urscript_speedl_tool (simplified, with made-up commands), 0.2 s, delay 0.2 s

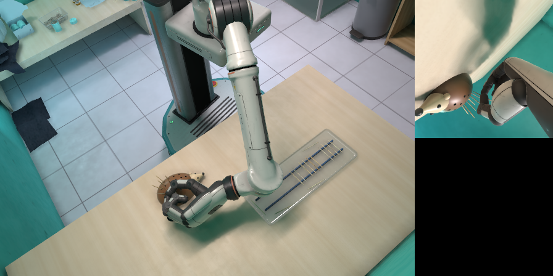R -222 880 395, -89 9 45, -39 36 -85, 0, tips 24 59 155, 27 74 157, 9 62 100, -14 58 89, -31 56 81. Base. Camera 954, -9 83 55, 99 11 0

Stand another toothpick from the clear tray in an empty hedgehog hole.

speedl(in_tool([-0.048, 0.002, -0.006, 0.00, 0.00, 0.00]), a=5)
rq_move(254)
set_thumb([0.000, 0.000, 0.000])
set_index([0.000, 0.000, 0.000])
set_middle([0.000, 0.000, 0.000])
set_ring([0.000, 0.000, 0.000])
set_little([0.000, 0.000, 0.000])
set_base([0.000, 0.000, 0.00])
